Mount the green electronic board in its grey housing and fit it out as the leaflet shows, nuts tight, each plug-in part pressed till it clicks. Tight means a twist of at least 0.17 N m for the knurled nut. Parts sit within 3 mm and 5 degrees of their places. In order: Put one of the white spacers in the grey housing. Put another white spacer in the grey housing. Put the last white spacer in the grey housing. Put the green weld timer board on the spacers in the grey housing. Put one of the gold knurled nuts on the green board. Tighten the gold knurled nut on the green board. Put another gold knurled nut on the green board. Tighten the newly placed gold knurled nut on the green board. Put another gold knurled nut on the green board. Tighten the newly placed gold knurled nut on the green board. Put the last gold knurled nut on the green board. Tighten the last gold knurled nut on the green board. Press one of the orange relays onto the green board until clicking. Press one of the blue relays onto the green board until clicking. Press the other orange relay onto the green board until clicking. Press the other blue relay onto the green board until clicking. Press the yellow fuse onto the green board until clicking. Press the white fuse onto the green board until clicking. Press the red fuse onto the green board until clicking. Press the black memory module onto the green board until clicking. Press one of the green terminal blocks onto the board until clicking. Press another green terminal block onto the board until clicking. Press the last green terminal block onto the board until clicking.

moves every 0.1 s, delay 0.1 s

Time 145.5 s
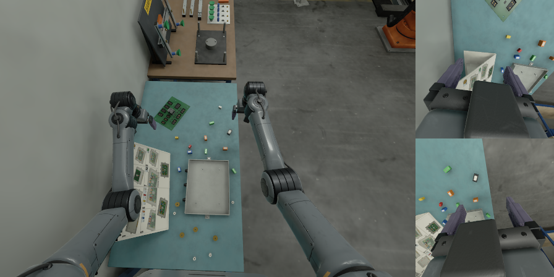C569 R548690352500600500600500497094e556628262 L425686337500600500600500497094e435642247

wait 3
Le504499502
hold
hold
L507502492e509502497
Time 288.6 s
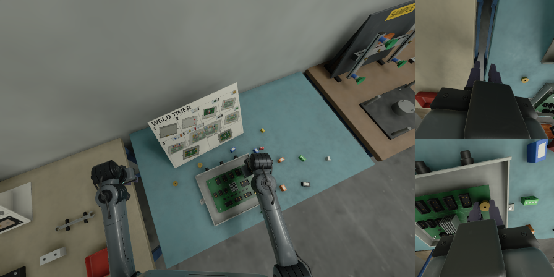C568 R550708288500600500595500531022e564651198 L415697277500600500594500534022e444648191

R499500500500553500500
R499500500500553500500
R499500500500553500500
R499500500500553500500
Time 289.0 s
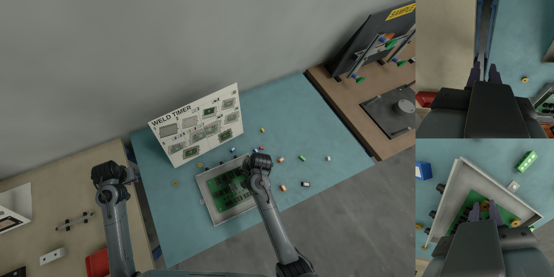C568 R550708288500600500588500452022e566651201 L415697277500600500594500534022e444648191

R499500500500553500500
R499500500500553500500
R499500500500553500500e505500515
R499500500500553500500
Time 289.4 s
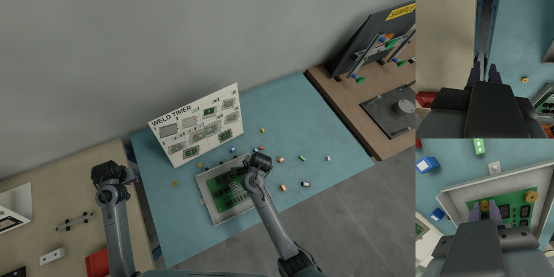C568 R550708288500600500524500403022e568651205 L415697277500600500594500534022e444648191

R499500500500553501500
R499500500500553501500e501500506
R499500500500553500500e500500500
R499500500500549500500e499500498
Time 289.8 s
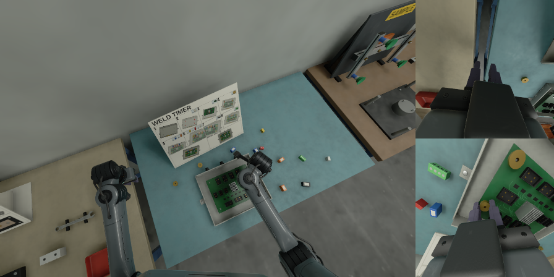C568 R550708288500600500446500416022e570650210 L415697277500600500594500534022e444649191

R499500500500540500500e499500499
R499500500500532500500
R499500500500527500500e500500500
R499500500500523500500
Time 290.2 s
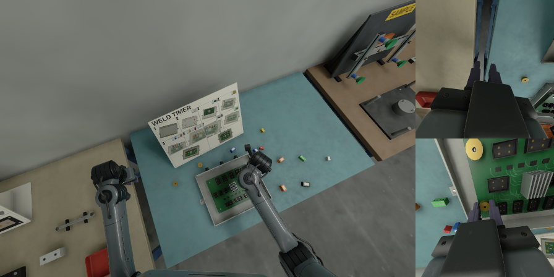C568 R550708288500600500407500463022e570650210 L415697277500600500594500534022e444648191

R499500500500522500500
R499500500500521500500e499500499
R499500500500519500500
R499500499500514501500
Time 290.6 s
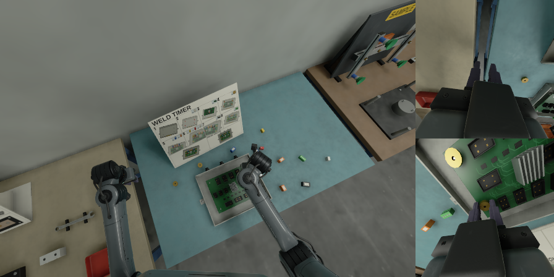C568 R550708288500600500400500495023e570650210 L415697277500600500594500534022e444648191

R499500500500507501500
hold
R499500500500501500500
hold
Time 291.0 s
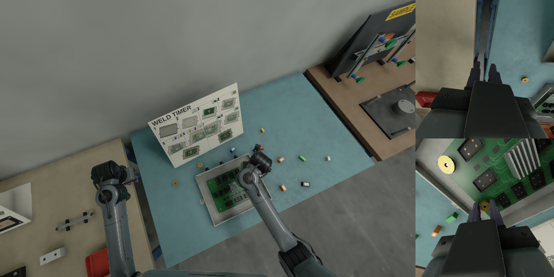C568 R550708288500600500400500507024e570650210 L415697277500600500594500534022e444648191

hold
R499500499500500500514
R499500499500500500508
hold
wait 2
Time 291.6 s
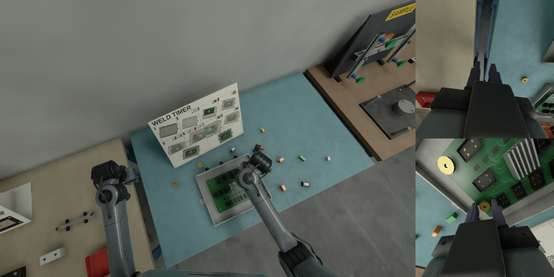C568 R550708288500600500400500507037e570650210 L415697277500600500594500534022e444648191

hold
R501500501
hold
hold
